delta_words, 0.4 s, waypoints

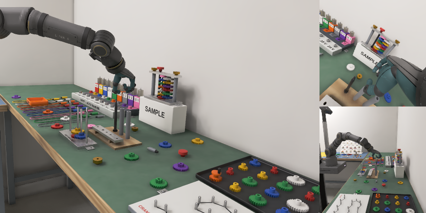R -120 176 964, -12 96 24, 78 -6 62, 12, tips 14 22 90, 14 57 92, 6 37 62. Base. Camera 333, 1 22 98, 100 -7 0

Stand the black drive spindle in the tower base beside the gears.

R right 0 tipaway 0 open 1t500499500i500500499m500500500 B492523500
